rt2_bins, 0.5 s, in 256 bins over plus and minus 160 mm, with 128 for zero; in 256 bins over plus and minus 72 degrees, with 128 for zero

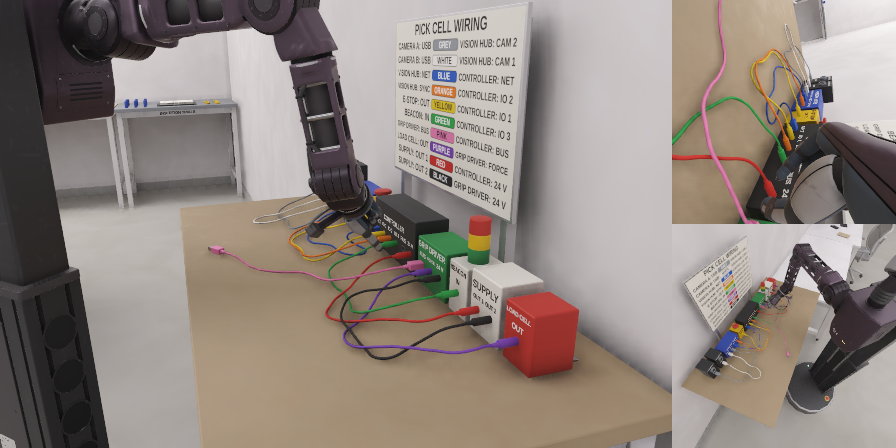R 241 -540 90, 43 -39 -81, 73 68 6, 11, tips 13 23 104, 12 56 106, 6 37 62, -8 34 55, -18 33 50. Base. Camera -605 -929 417, 84 46 -30, 48 -88 -2

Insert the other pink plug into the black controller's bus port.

0 130 160 136 139 138 118 208 128 126 128 128 130 127 128 128 128 128 128 128 128 128 128 128 128 128
